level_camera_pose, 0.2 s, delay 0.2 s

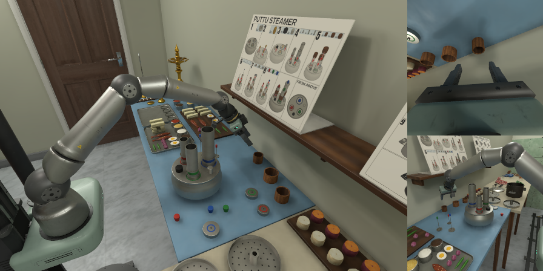R 180 531 827, 58 82 -4, 6 0 100, 64. Base. Camera 1510, -2 52 85, 100 4 0
R545633457558582496506500600064 B500500500

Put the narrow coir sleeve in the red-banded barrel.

R554647460563577491514500599064
